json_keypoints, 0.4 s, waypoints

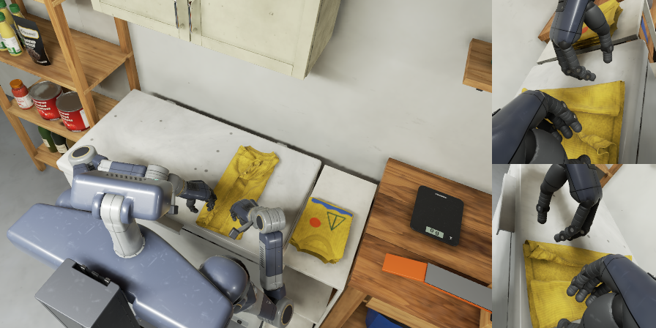R 379 -118 82, 5 7 -100, 54 84 8, 30, tips 15 25 124, 21 69 125, 4 69 125, -12 69 121, -28 71 110. L 368 20 87, 6 -6 -100, -67 74 -8, 29, tips 15 -25 124, 21 -69 125, 4 -69 125, -13 -69 122, -27 -71 109. Base. Camera -236 -373 1211, 59 24 -77, 44 -90 5
{"right": {"points": [373.5, -126.5, 201.7, 365.4, -138.7, 80.0, 392.4, -97.2, 84.2], "thumb": [15.1, 24.7, 124.1], "index": [21.0, 69.3, 125.0], "middle": [4.1, 69.4, 125.0], "ring": [-12.2, 69.2, 121.1], "little": [-27.7, 70.9, 109.5]}, "left": {"points": [360.7, 27.2, 206.6, 351.0, 37.9, 84.9, 384.1, 1.4, 89.1], "thumb": [15.1, -24.6, 124.4], "index": [21.4, -68.9, 125.5], "middle": [4.1, -69.0, 125.2], "ring": [-12.7, -69.2, 121.7], "little": [-27.3, -71.1, 109.0]}, "base": [0.0, 0.0, 0.000]}

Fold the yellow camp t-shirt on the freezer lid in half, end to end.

{"right": {"points": [367.1, -135.8, 137.0, 363.0, -141.6, 14.7, 390.1, -100.7, 21.9], "thumb": [15.1, 25.0, 124.0], "index": [21.0, 69.1, 124.9], "middle": [3.8, 69.9, 124.9], "ring": [-12.2, 68.2, 121.1], "little": [-27.7, 70.0, 109.5]}, "left": {"points": [356.9, 40.7, 137.4, 351.8, 45.8, 15.1, 384.3, 9.3, 22.1], "thumb": [15.1, -24.3, 124.5], "index": [20.6, -69.6, 125.1], "middle": [4.4, -69.3, 124.6], "ring": [-12.1, -69.8, 122.1], "little": [-27.6, -71.6, 109.8]}, "base": [-0.1, 0.0, 0.000]}
